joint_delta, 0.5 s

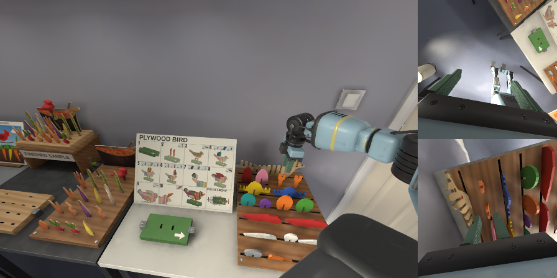R joints 101 73 -95 73 -89 79 -54, 460 -593 118, 0 0 -100, -81 58 0, 28. L joints 7 132 38 111 137 -94 41, 344 304 460, 0 0 -100, 0 -100 0, 110. Torso joints 477. Base. Head -28 32. Camera 143 -43 599, 74 -40 -53, -48 -88 0

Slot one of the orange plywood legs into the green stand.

R486496498495501483499500 L500501500500501500500500 B500500500
